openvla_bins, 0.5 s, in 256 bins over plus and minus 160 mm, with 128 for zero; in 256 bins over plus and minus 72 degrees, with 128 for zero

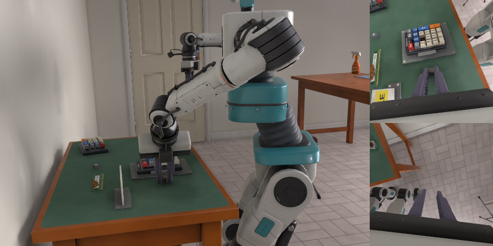R 26 -121 1743, 4 97 22, 24 -22 94, 33. L -57 154 1066, -4 70 71, 99 -7 12, 17. Base. Camera 1181, -4 -97 -22

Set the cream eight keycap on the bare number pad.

128 128 128 128 128 128 66 128 125 131 103 130 124 26 128 128 128
